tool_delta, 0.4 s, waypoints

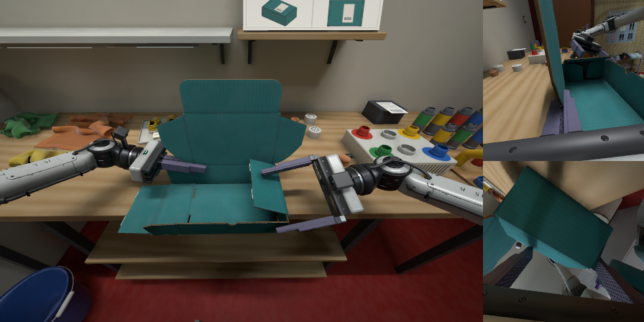R 73 320 227, -97 21 -12, 19 40 -90, 120. L -113 339 348, 98 21 1, 2 -5 -100, 3. Base. Head 8 42. Camera 1211, 0 67 74, 100 0 0

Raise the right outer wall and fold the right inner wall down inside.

R518499514490545526499 L501502502499500500497 B500500500
